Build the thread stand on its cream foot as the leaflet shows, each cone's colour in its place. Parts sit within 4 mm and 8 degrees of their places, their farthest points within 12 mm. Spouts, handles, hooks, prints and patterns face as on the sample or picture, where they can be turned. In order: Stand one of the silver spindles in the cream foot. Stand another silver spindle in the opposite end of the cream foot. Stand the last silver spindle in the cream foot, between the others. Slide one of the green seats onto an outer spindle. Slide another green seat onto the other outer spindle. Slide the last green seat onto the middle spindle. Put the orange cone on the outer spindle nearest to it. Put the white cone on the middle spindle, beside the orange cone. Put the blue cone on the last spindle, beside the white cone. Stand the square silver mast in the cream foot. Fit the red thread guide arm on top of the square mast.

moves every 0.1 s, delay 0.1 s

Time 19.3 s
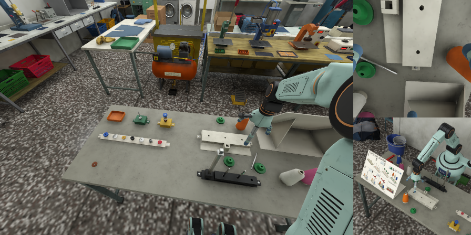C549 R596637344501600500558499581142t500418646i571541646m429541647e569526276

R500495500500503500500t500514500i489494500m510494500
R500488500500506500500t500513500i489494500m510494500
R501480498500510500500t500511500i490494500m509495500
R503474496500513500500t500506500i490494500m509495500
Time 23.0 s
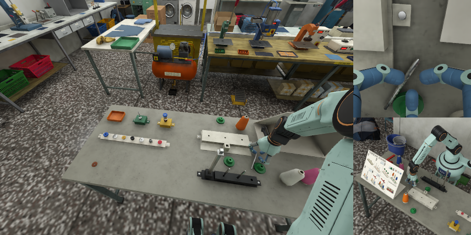C549 R611667325500600500582500442024t500480632i517510633m483510633e581534281

R500510500
R500504500
hold
hold
hold
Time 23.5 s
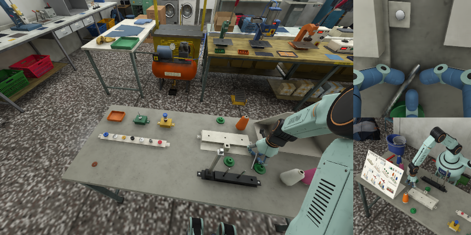C549 R611670325500600500582500442023t500480632i517510633m483510632e583536283

hold
Rm500501501
hold
hold
R500500500
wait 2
Rt500505500i496498500m504498500
hold
Ri495498500m505497500
Rt500504500i495498500m505497500
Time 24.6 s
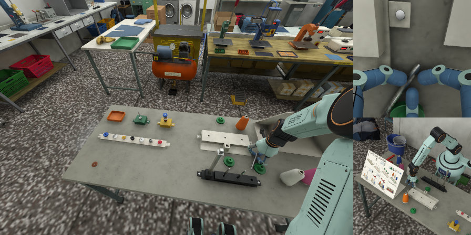C549 R611670325500600500582500442017t500484632i514508633m486508633e583536283

Rt500504500i496498500m505497500
Ri496497500m505497500
Rt500499500i496497499m502498499
Ri495497500m500499499
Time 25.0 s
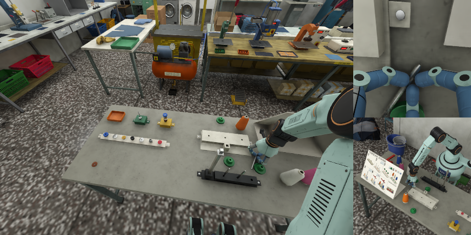C549 R611670325500600500582500442009t500487633i510507633m490506634e583536283

R500501500i495497499m499500499
Rt500501499i499499499m501499499
R500501500t500504498i498498497m504498498
Rt500505498m506497497
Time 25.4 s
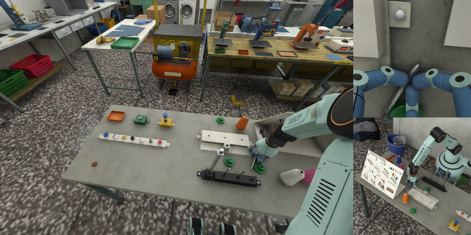C549 R611670325500600500582500442006t500485633i507505633m491505632e583536283

R500501500i498497497
Rm503497498
Rt500504498
Rm502496498
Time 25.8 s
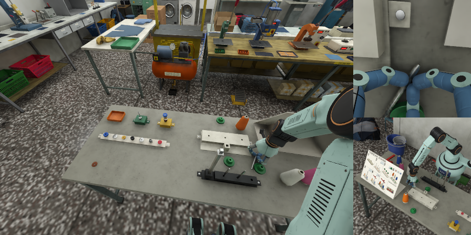C549 R611670325500600500582500442005t500486633i507506632m493506632e583536283

hold
hold
hold
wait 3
R500498500t500506496i496494496m505494496
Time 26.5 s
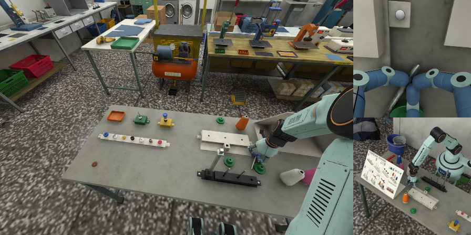C549 R611670325500600500582500442005t500486633i507505632m493506632e583536283

R500495500t500509494i493492493m508492493
R500493500
R500492500
R500491500
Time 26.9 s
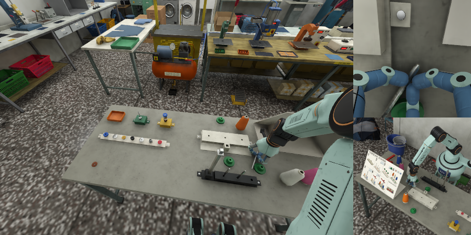C549 R611668325500600500582500442005t500486633i507505632m493505632e582535282

R500490500
R500488500
R500486500
R500486500
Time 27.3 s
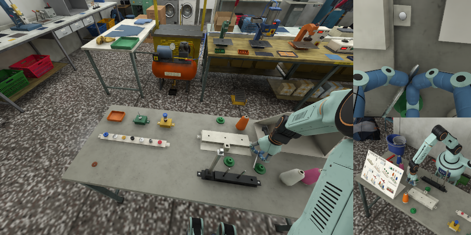C549 R611663325500600500582500442005t500486633i507505632m493505632e581533280

R500488500
R500493500
hold
hold
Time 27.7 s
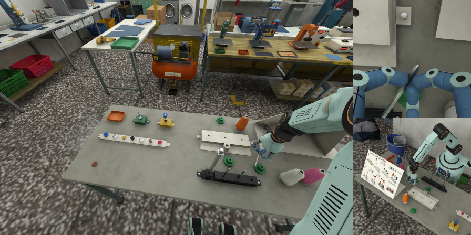C549 R611659325500600500582500442005t500486633i507505632m493505632e580530277

R496493499499499502500i494492494m506492493
R491484497499497504500
R484475495499493507500t500508494i492495493m507495494
R478471493498490510500t500508495i493495495m508499496
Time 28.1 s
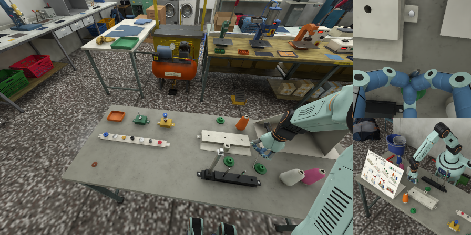C549 R608655324496600499584503445000t500489631i506502630m494500630e578528276

R473471493498488512500t500505497m508499496
R471474494499488513500t500502502i498500502m503502503
R482485497500492509500t500503502
R494495499t500504501
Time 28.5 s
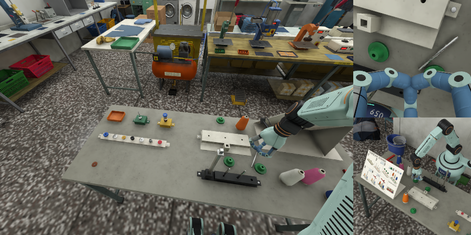C549 R597643322480598496590516459000t500490633i506503632m494501632e575523270

Rt500506499
R500500500500500500500t500503497i496497497m504499497
R500498500500502500500t500501497i498498497m502500498
R500496500500505500500t500495498i504502498m496503499
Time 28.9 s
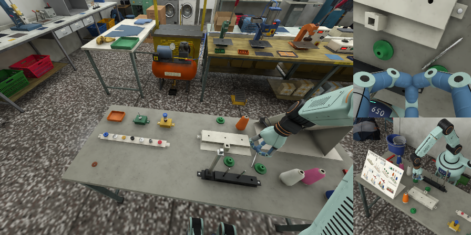C549 R596642321479598496590518461000t500491634i506504634m494503633e574522269

R501493500500509500500t500490500i509505499m490507500
R501491500500513499500t500490500i510506499m489507500
R502493500500516499500t500493500i508505500
R503496500499518499500
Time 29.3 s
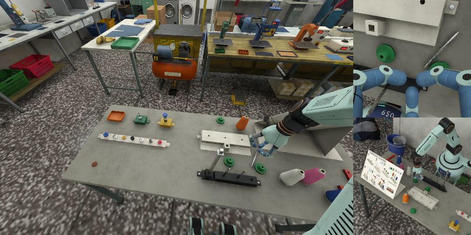C549 R596639322479598499583517447018t500482633i514508632m485508632e573521267

R504499501499518498500i502501501
R504502501499518497500
R505506501499517497500
R506509502498517497500
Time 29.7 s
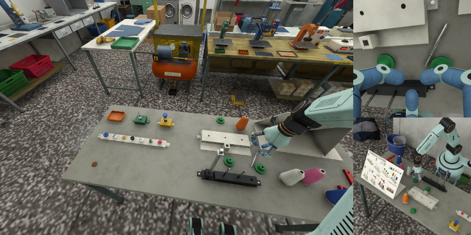C549 R598639322483598503566514426024t500480633i517510633m483510632e573519265

R506512502498517496500
R506513502498517496500
R507513502498518496500
R508514502498518496500
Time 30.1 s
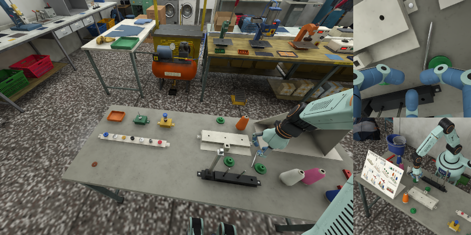C549 R601645323489599503545508411024t500480633i517510633m483510632e574521267

R507514502498517496500
R507514502498517496500
R506514502498517496500
R505514503498517496500
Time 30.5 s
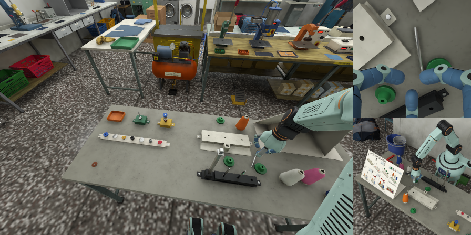C549 R605651324496600502520503402024t500480633i517510633m483510632e575524271

R504514502499516497500
R504513501499516498500
R503510500499512499500
R501508500500509499500
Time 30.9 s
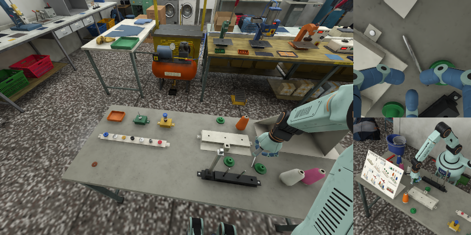C549 R606657324499600500497500400024t500480633i517510633m483510632e577527275

R500504501500505500500
hold
R500500500500500500500
hold
hold
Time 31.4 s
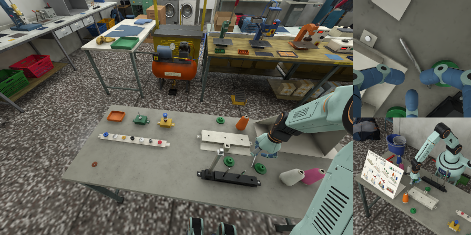C549 R607658324500600500490500400024t500480633i517510633m483510632e577528276

R501505499
R501511499
R501515499
R501517499
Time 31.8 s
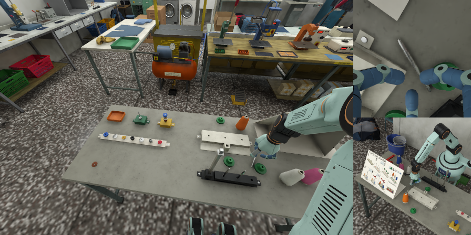C549 R607661324500600500491500400024t500480633i517510633m483510632e578529277

R501517499
R501516500
R500513500
R500509501
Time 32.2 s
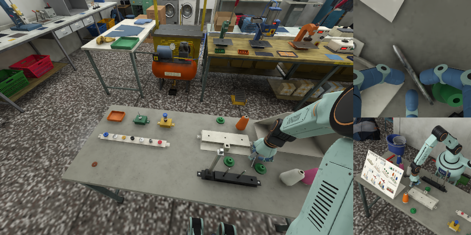C549 R607669324500600500491500400024t500480633i517510633m483510632e580533281

R500505500
hold
hold
hold
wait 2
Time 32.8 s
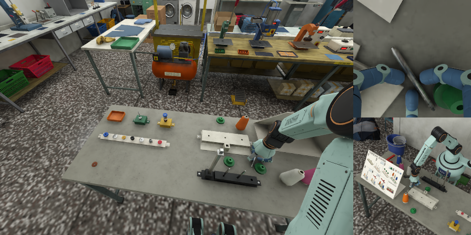C549 R607670324500600500491500400024t500480633i517510633m483510632e581535282

R500501500
hold
hold
R500501500
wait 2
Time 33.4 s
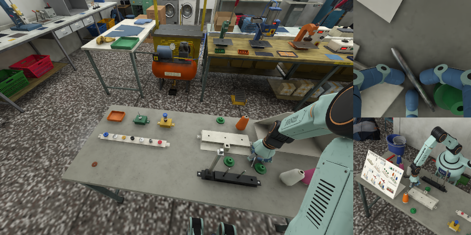C549 R607671324500600500491500400024t500480633i517510633m483510632e581535282

Rt500503500i498499500m502499500
Rt500506500i495497500m504498500
Rm504498500
Rt500505500i495497500m504498500
Rt500504500i495497500m504498500
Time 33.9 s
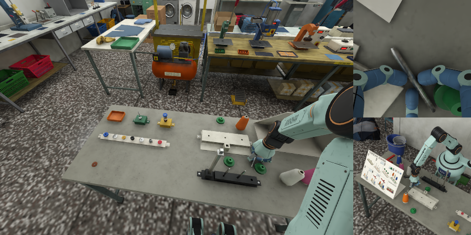C549 R607671324500600500491500400016t500485633i514508633m485508632e581535282

Rt500504500i495497500m504498500
Rt500504500i500500499m504498500
Rt500505500i500500499m505498500
R500501500t500506499m505498500
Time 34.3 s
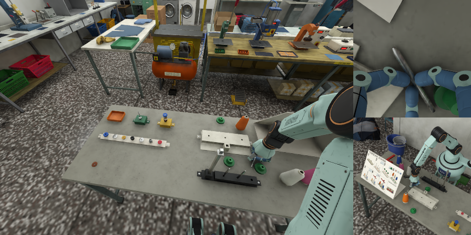C549 R607671324500600500491500400009t500488633i511507634m489506633e581535282

Rt500506499m505498500
Rm505497499
R500501500t500501499i497498498m502499498
Rt500503497i494496496m504498496
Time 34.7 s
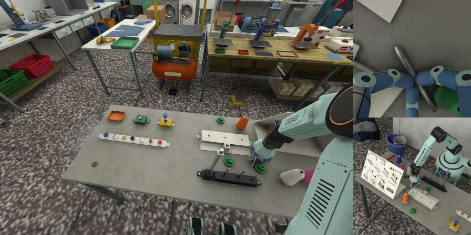C549 R607671324500600500491500400004t500493634i513508634m493504634e581535282

hold
Rt500504497i493496496m505497496
hold
hold
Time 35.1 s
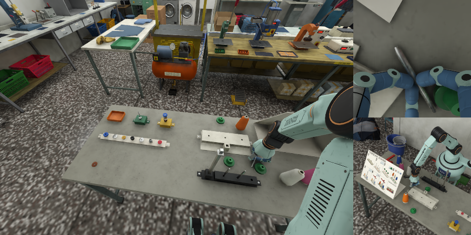C549 R607671324500600500491500400004t500493633i512508633m493504632e581535283

hold
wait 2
R500497500t500505497i493495496m506497496
R500494500i492495495
R500492500
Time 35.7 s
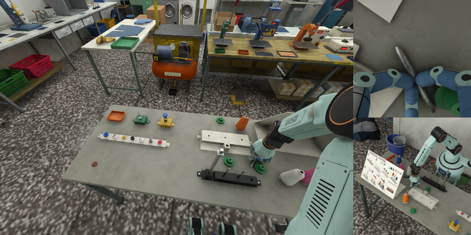C549 R607670324500600500491500400004t500493633i512508633m493503632e581535282

R500491500t500505496
R500488500
R500486500
R500486499
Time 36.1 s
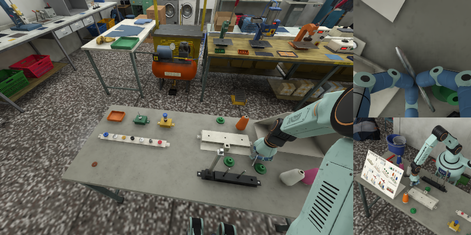C549 R607666324500600500491500400003t500493633i512508633m493503633e580532280

R500487499
R500492500
hold
hold
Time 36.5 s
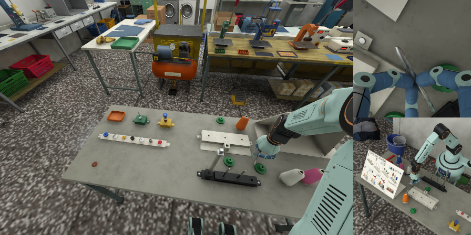C549 R607661324500600500491500400003t500493633i512508633m493503633e578529278

R496493497499499501500
R491485494499497504500
R485478490498495508500
R479473487497493511500
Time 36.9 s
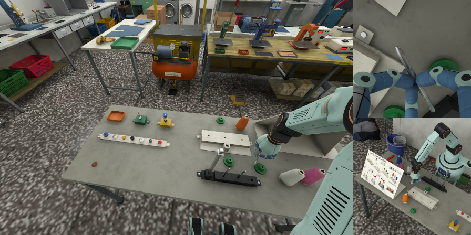C549 R605658322497600500493499400003t500493633i512508633m493503633e577528275

R474473486498491514500
R470474486499491516500
R469475489500491517500
R470477491502491517500
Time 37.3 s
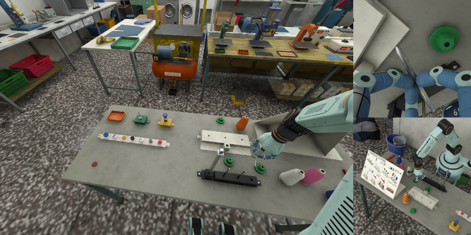C549 R594646317479598496505497400003t500493633i512508633m493503633e574522268

R471478494504491517500
R472478497506492517500
R473480499508493517500
R474480501510493516500
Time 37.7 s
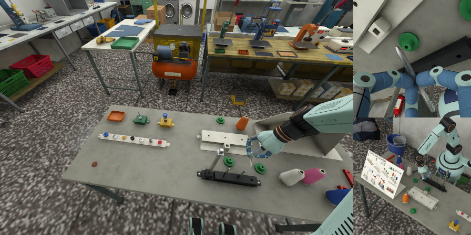C549 R581636314457590497518505402003t500493633i512508633m493503633e572519264

R477481504511494515500
R479482506512496514500
R481483508513497513500
R483484509515497512500
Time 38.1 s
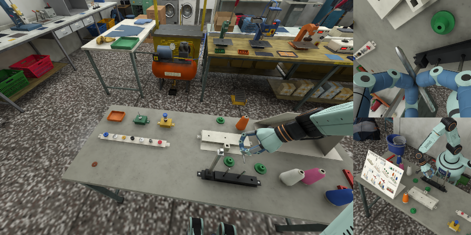C549 R570628316438578507523526406003t500493633i512508633m493503633e572517261

R486485511516498511500
R488487512516499510500
R490489513516500508500
R493489514517501506500
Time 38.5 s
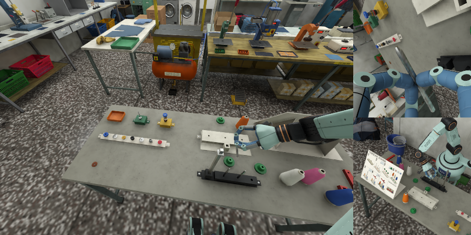C549 R563621321426564521519551416003t500493633i512508633m493503633e572517260

R496490514518502505500
R498492515518502504500
R500494516519503503500
R502496515519504502500
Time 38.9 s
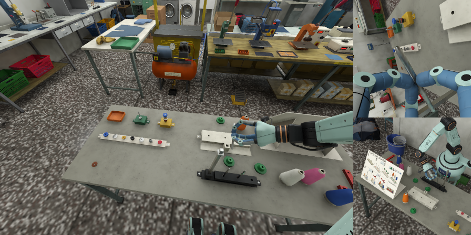C549 R560616328422550538514572432003t500493633i512508633m493503633e573517261

R505497515518505501500
R507498515518506499500
R508500514518507498500
R510501513517507497500
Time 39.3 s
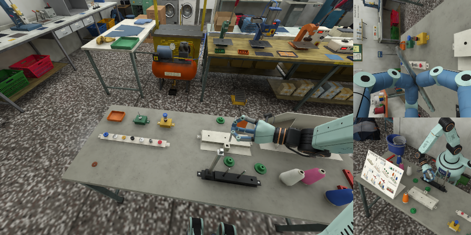C549 R562614335425537556509588454003t500493633i512508633m493503633e575519263

R512502513517507495500
R513504513517508494500
R514506511516509494500
R516507510515509493500
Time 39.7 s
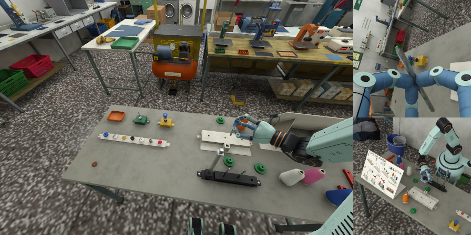C549 R568615342435525571512596477003t500493633i512508633m493503633e579522267

R517508509514509492500
R518510508513509491500
R519511507513510491500
R520512506513511490500
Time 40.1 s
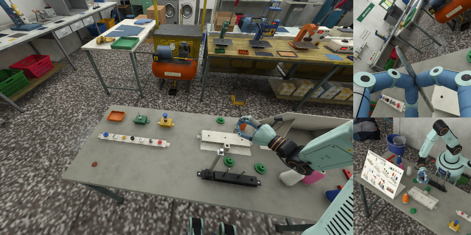C549 R575618346447516583522597495003t500493633i512508633m493503633e584527271

R520514505511511489500
R520516504510510489500
R521519503510511488500
R521523502509511488500
